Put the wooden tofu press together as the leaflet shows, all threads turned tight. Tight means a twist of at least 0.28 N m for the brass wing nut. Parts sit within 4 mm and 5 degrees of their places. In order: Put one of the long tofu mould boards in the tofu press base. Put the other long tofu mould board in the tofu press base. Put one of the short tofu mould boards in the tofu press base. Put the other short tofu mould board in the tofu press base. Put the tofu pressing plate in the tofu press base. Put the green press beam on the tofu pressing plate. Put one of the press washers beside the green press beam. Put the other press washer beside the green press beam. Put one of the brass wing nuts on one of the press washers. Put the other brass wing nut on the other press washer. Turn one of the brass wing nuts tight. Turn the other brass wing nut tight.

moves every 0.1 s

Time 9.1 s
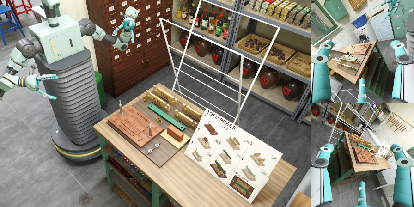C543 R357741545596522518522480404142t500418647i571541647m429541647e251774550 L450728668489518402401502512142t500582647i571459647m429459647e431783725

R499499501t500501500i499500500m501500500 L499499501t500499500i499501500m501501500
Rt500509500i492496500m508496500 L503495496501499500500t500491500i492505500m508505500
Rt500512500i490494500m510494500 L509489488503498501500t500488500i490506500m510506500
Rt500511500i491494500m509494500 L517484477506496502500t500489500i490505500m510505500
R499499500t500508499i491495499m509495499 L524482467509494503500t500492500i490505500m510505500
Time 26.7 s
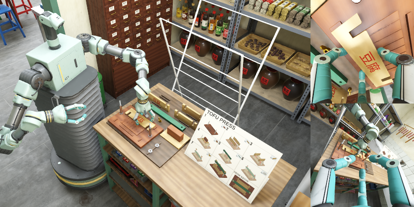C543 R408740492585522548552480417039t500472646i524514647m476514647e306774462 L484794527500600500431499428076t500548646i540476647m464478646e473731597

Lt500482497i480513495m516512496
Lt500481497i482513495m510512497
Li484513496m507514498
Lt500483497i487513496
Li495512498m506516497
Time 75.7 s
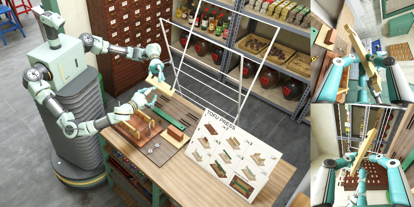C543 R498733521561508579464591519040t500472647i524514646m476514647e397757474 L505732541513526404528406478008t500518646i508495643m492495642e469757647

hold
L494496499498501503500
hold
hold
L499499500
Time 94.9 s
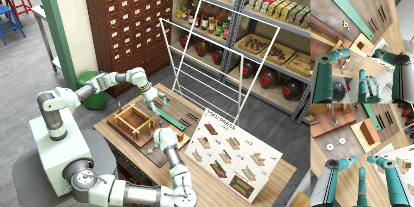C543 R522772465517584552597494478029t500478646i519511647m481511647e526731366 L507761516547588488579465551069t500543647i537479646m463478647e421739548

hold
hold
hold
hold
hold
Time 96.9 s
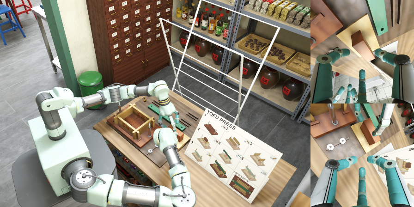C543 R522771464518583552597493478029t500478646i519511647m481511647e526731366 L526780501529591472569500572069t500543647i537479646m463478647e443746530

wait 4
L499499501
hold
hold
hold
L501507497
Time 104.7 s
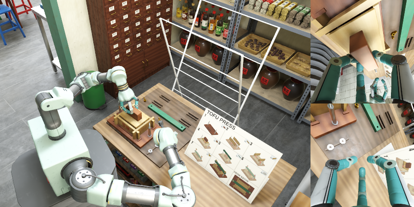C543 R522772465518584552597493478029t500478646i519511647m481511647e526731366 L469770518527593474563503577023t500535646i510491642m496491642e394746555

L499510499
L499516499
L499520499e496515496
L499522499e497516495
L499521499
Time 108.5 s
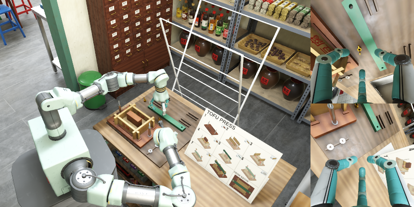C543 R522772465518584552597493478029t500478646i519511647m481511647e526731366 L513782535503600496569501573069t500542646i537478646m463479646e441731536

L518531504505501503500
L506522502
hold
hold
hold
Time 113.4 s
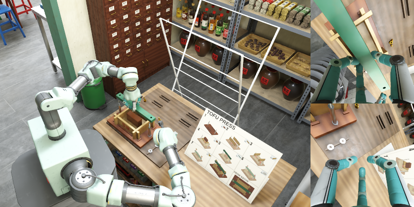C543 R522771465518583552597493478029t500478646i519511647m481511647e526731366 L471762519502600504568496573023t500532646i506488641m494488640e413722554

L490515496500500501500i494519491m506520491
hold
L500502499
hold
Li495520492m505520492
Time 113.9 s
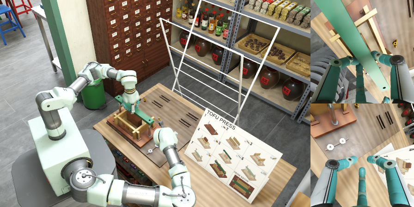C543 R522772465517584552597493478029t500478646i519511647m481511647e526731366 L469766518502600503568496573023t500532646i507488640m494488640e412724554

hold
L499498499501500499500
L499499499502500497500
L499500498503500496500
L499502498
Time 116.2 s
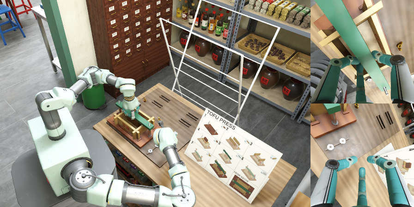C543 R522772465518584552597493478029t500478646i519511647m481511647e526731366 L469777518505600506568492573023t500533646i507489641m494489640e410732554

Lt500501500i501499500m499499500
Lt500503500i502499500m498499500
Lt500503499i503499500m496499500
Lt500507499i512496502m488496502
Lt500508500i523491504m476491505
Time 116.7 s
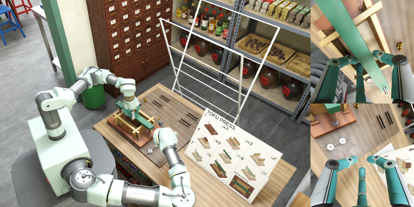C543 R522772465518584552597493478029t500478646i519511647m481511647e526731366 L469777518505600506568492573033t500538646i511486641m489486641e410732554

Lt500504501i523493505m476493505
Lt500498500i515496503m485496503
Lt500496500m494500501
R501495497500499499500 Li502501501
R506489492499495496500
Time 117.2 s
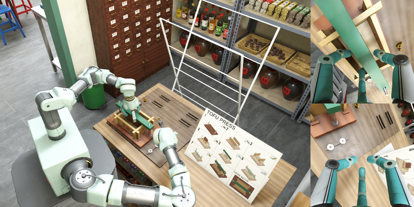C543 R522772465518584552597493478029t500478646i519511647m481511647e526731366 L469777518505600506568492573061t500540646i533480646m467480646e410732554

R512480486497491493500 L498492499m499500500
R518473480495487490500 L498478497m499500501
R519470477495485489500 L501465491500508500500
R518472479495486490500 L508460479500524501500
R513479484497490492500 L517465466500540503500
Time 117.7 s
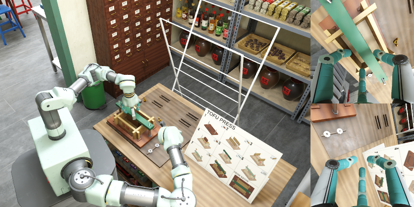C543 R529762458519584551598480495029t500478646i519511647m481511647e526722358 L470769516505600506574492567062t500539647i534481647m466480647e412726554

R508487490 L526477454500550504500
R503494496499498498500 L530488450500550503500t500493500i493504500m507504500
L528494453500543502500t500488500i489506500m511506500
R499499500 L521496464500531501500t500488500i489506500m511506500
L511497479500518500500t500497499i495503498m505503498
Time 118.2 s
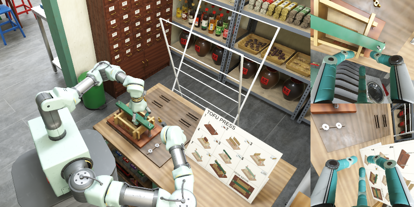C543 R531759455520584550597476501029t500478646i519511647m481511647e525720357 L481763498504600503599496509041t500528647i525486647m475485647e430717545

Lt500489496i485509494m515509494
Lt500497500i496502499m504502499
Lt500489497i487508495m513508495
Lt500503502i505497503m495497503
hold
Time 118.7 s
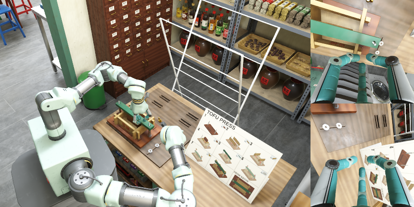C543 R531759455520584550597476500029t500478646i519511647m481511647e525720356 L482763495504600503600496502017t500519644i513493643m486492643e432717544

hold
L499499500t500504502i506497502m495497502
Lt500515504i514492504m486492504
Lt500533505i531482505m469482505
Lt500544501i539477501m458476500
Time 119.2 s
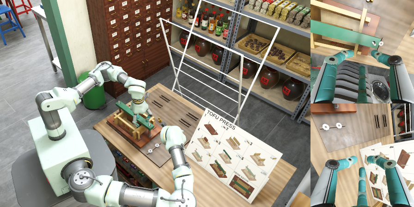C543 R531759455520584550597476500029t500478646i519511647m481511647e525720356 L482763495504600503600496502062t500540651i534481651m466481651e432717544

Lt500543496i537478496m463479496
Lt500526495
hold
hold
hold
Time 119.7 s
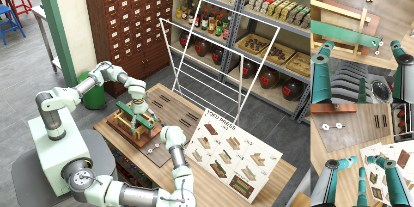C543 R531759455520584550597476500029t500478646i519511647m481511647e525720356 L482763496504600502600496502142t500581647i570460647m430460647e432717544

hold
R511506498503509505500 L504497498500502500500t500489500i494504500m506503500
R523514496506517510500 L510496495500504501500t500487500i490506500m510505500
R533520495508523514500 L515495493500506501500t500489499i491506499m509505499
R533520494508523514500 L517495492500507501500t500493499i491505499m509505499
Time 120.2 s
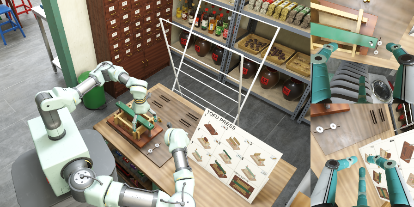C543 R537763455520583551598485485029t500478646i519511647m481511647e525724355 L485762495503600502600497499124t500570647i561465647m439464647e434716542

R524514496506517510500 L519496492500507500500t500494500i491505500m509505500
L522498492500508500500t500495500i489506500m510506500
L525500491500509500500t500495500i489506500m510506500
L527501490500511500500t500494500i490506500m510506500
L527503489500512500500t500493500i490506500m510506500
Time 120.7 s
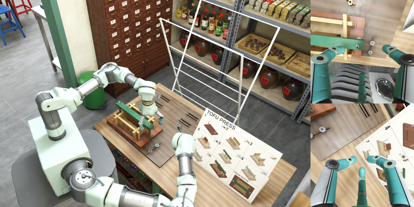C543 R543767454521583552595495470029t500478646i519511647m481511647e524728354 L495762491503600502599498487096t500561647i546473647m453473647e441713536

L526505488500513500500t500492500i490506497m510506498
L522509486500515501500t500491500i490506493m510506494
L519513484500516501500t500491500i489506489m510506490
L516515482500518501500t500492500i489506489m511507488
L514516482500518500500t500488494i490506493m510506492
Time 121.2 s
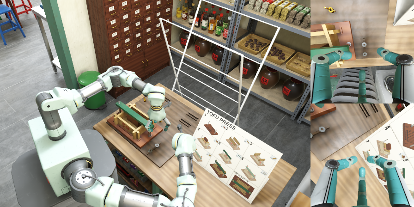C543 R543767454521583552595495470029t500478646i519511647m481511647e524728354 L504765486501600501595499468065t500549647i531482638m468482639e449714528

L505518483500517500500t500488491i492505497m509505496
L495521485499515500500t500488488i497502499m502501499e506517494
L486523485499514500500t500489491i497502499m503502499e502520499
L483524486499513501500t500491495e501521501
L482523487500512501500t500493498e500520500
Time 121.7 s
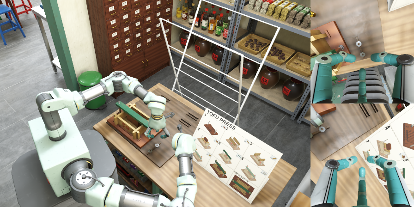C543 R543767454521583552595495470029t500478646i519511647m481511647e524728354 L504775478501600500584500446037t500529633i522488633m477487633e452720526

L483524489500511500500t500502502i494503497m506503497e499519501
L483525491500510500500t500507502i499500500m501500500
L484525493500508500500t500497499
L485523494500507501500t500495498i503499501
L487522495500506500500i502499501
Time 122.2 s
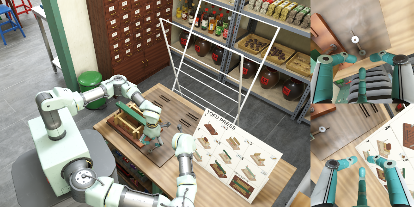C543 R543767454521583552595495470029t500478646i519511647m481511647e524728354 L498786474500600501576500434033t500526633i520488632m479488632e451727526

L490520497499505500500
L494518498
L496516499499502500500
L497514500
L498509500500501500500
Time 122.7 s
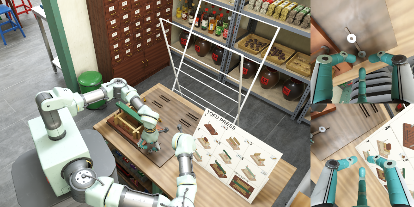C543 R543767454521583552595495470029t500478646i519511647m481511647e524728354 L496793473500600500572500431033t500525632i521488633m479488632e450732527

hold
L498500500
L498499500
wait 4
R498498501 L499499501
hold
R498498502 L499499502
hold
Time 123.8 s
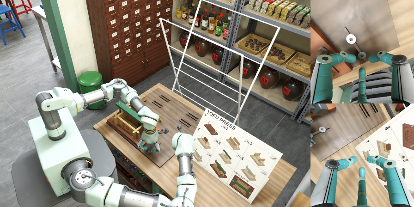C543 R543767454521583552595495470029t500478646i519511647m481511647e524728354 L496795473500600500572500430033t500525632i521488633m479488632e450733527

hold
hold
L499507500
L499515500
L499520500
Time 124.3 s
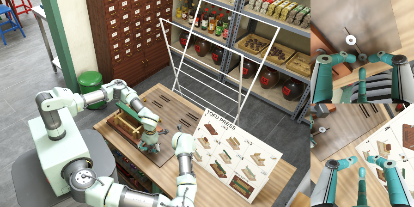C543 R543767454521583552595495470029t500478646i519511647m481511647e524728354 L496798473500600500572500430033t500525632i521488633m479488632e450734527

L499518501t500496500i496502500m503502500
L499512501t500495500m504502500
L498506501i495503500m504502500
L498502500t500496500i495503500m504502500
Lt500497500i495503500m504503500
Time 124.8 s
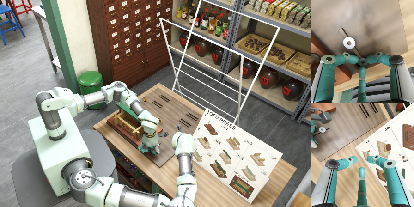C543 R543767454521583552595495470029t500478646i519511647m481511647e524728354 L496803474500600500572500431021t500519633i515491633m484490633e449738526

Lt500497500i495503500m504503500
Lt500496500i495503500m504503500
Lt500500499i499501499m501500499
Lt500498498i496502497m504502497
Lt500497497i495503496m505503496
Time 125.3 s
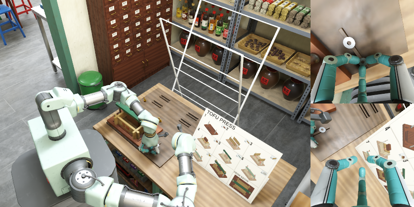C543 R543767454521583552595495470029t500478646i519511647m481511647e524728354 L496803474500600500572500430017t500518632i513492633m485492633e449738526

Lt500497498
L499496500
L499493500
L499488500
L498485500
L498481501
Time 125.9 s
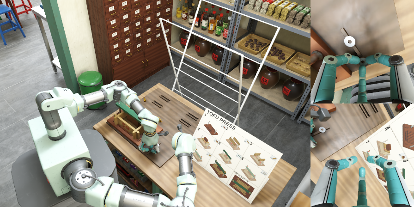C543 R543767454521583552595495470029t500478646i519511647m481511647e524728354 L496799473500600500572500430017t500518633i513493633m485492633e449736526

L499479501
L499484501
L499490500
hold
hold
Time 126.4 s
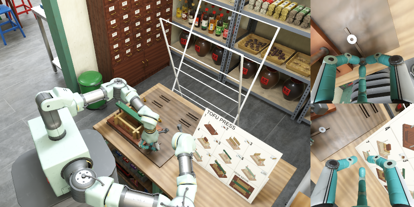C543 R543767454521583552595495470029t500478646i519511647m481511647e524728354 L496795474500600500572500430017t500518633i513493633m485492633e450732527

hold
L495483505500502500500
L491465512500504500500e494480510
L485443521500506500500
R498498500 L480432527500508500500
L476426533500511500500
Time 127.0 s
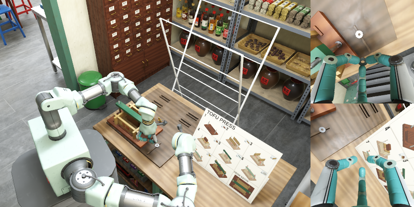C543 R543767454521583552595495470029t500478646i519511647m481511647e524728354 L492780479500600500568500426017t500518633i513493633m485492633e446723532

L473425537501513501500
L470427541501514501500
L468430545501515501500
L465435549500517500500
L463439552500519500500e444461524
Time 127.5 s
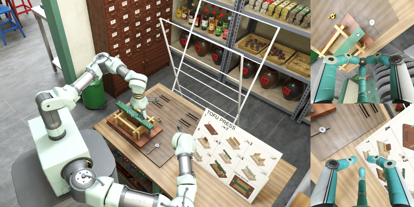C543 R543767454521583552595495470029t500478646i519511647m481511647e524728354 L480751496500600501551501414017t500518633i513493633m485492633e429700543

L460446556500522501500e440467522
L458453560501524501500
L455466565501526501500
L453479567501528501500
L453502566500530501500
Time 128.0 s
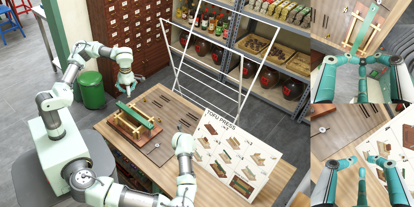C543 R543767454521583552595495470029t500478646i519511647m481511647e524728354 L465733518500600501524501403017t500518632i513493633m485492633e401689551

L456524561501530501500
L464549550501527501500
L473565538501522501500
L483573524501517501500
L490572513501512500500
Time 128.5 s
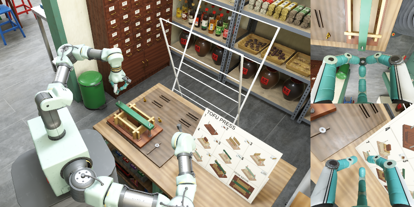C543 R543766454521583552595495470029t500478646i519511647m481511647e524728354 L448752542499600502484501401017t500518632i513493633m485492633e381700558

L495560505500508500500
L497545501
L499526499
hold
hold
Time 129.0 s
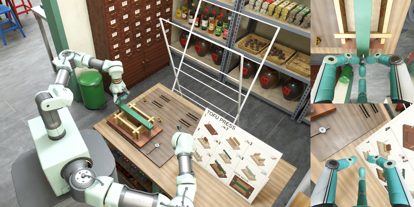C543 R543766454521583552595495470029t500478646i519511647m481511647e524728354 L447770543499600502477501403017t500518633i513493633m485492633e379709559

L499499499
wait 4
L500499498
hold
hold
hold
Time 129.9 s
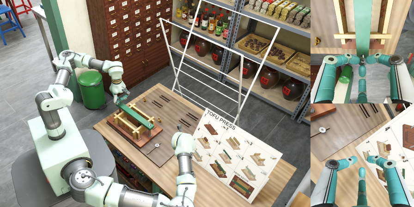C543 R543767454521583552595495470029t500478646i519511647m481511647e524728354 L447771543499600502477501403017t500518633i513493633m485492633e379710559

hold
L499498498
L499499497
L500501497
L500504498
L500506499
L499508499
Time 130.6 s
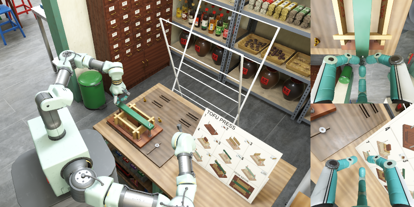C543 R543766454521583552595495470029t500478646i519511647m481511647e524728354 L447772542499600502477501403017t500518633i514493633m485492632e380710559

L499510499
L499512499
L499513499
L499514500
L499506500
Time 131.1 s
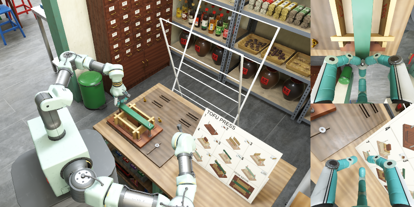C543 R543767454521583552595495470029t500478646i519511647m481511647e524728354 L448775542499600502477501403012t500516631i511495631m488493630e380712559

hold
Li499499500
hold
hold
L498495500
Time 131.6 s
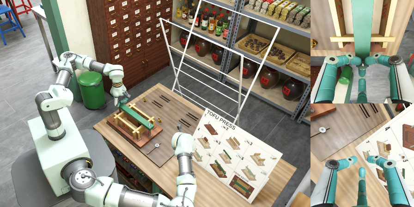C543 R543766454521583552595495470029t500478646i519511647m481511647e524728354 L448776542499600502477501403012t500516631i511495630m488493630e380712559

L498489500
L498484500i498499500m502503498
L498482500
L498486499
Lt500499500m501501500
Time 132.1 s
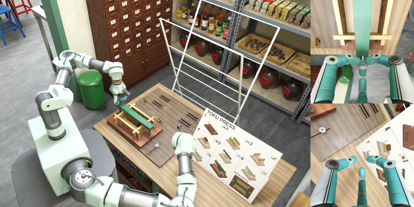C543 R543766454521583552595495470029t500478646i519511647m481511647e524728354 L447771542499600502477501403010t500516631i511494631m489495629e379710559

Li498501500m500499502
Li499501500
Lt500498502i499501502m500499503
Lt500496502i498502502m503501502
Lt500496501i497502501
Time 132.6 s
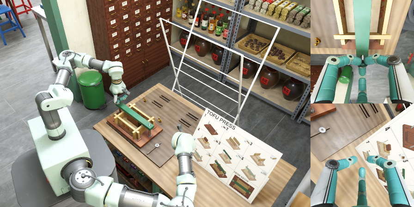C543 R543767454521583552595495470029t500478646i519511647m481511647e524728354 L447770542499600502477501403008t500514632i509495632m489494632e380710559

Lt500495500i496503500m504502500
Lt500495500i499500500m500500499
L499500500t500495500
L498501500t500499499i497501498m502501498
L498503500t500498497i495503496m506503497
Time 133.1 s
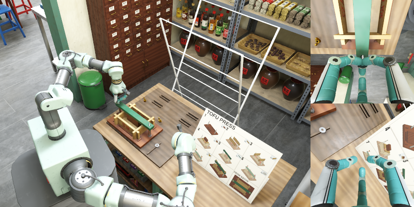C543 R543767454521583552595495470029t500478646i519511647m481511647e524728354 L447771542499600502477501403002t500508633i507496633m490495633e379710559

L498505500i494504496m506504497
L499508499
L499511499i494502497m505503498
L499513499
L499514500
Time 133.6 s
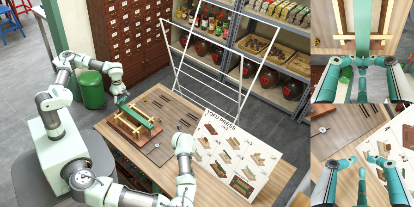C543 R543766454521583552595495470029t500478646i519511647m481511647e524728354 L447772542500600502477502403000t500508631i506498631m491495631e379711559

L498515500m506503498
L498515500
L498515500500500501500
hold
hold
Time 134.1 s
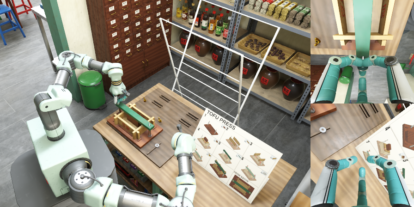C543 R543766454521583553595495470029t500478646i519511647m481511647e524728354 L447772542500600503477503403000t500508629i506498630m490495630e379711559

L498510500
L498505500
L498499500
L498493500
L498487499
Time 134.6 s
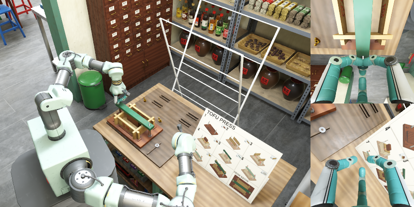C543 R543767454521583552595495470029t500478646i519511647m481511647e524728354 L447772543499600502477502403000t500508631i506498632m491496632e380710559

L500481499
L506475500501500501500
L517477504502500502500
L537492510503500503500i495501497
L554511516503500504500
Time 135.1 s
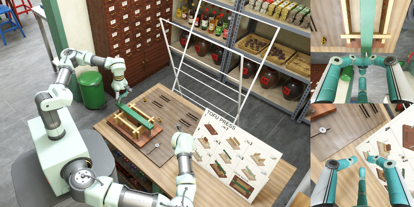C543 R543766454521583552595495470029t500478646i519511647m481511647e524728354 L452764544498600504477503403000t500508632i506498633m491496633e385706559

L565530519504500505500
L568540520504500505500
L566547519504500504500
L562551518504500503500
L554554516504500503500
